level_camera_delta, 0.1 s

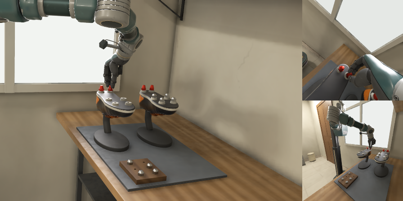R -128 320 1452, 0 100 0, -53 0 85, 5, tips 13 36 125, 24 56 125, 7 58 126, -10 43 56, -22 42 51. Base. Camera 533, 2 25 97, 100 -10 0

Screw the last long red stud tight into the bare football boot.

R499497499500484500503t500498500i500502500m500501500r500500500l500500500 B500500500
